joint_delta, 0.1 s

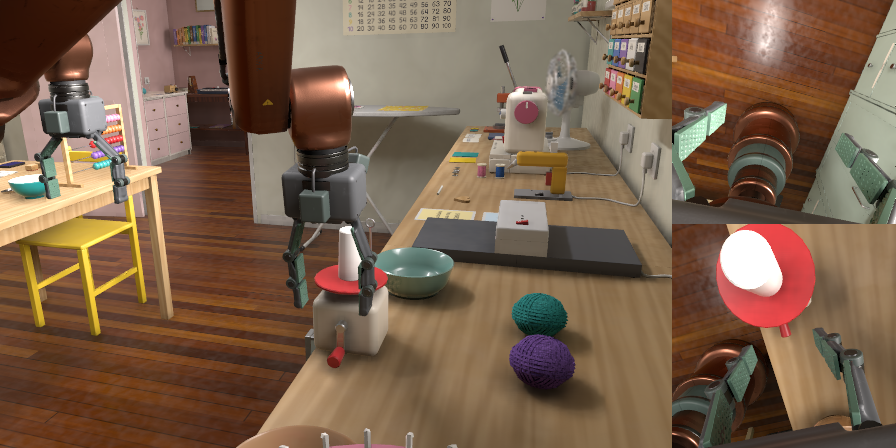R joints 27 126 -48 136 99 -47 30, 365 -523 115, 9 0 -100, -1 -100 0, 80. L joints 88 38 -64 114 93 -97 94, 510 -6 183, 0 0 -100, 0 -100 0, 138. Torso joints 358. Camera -303 -749 440, 91 30 -30, 30 -95 -3

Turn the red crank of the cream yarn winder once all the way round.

R543545515496594465443540 L500500500500500500500500
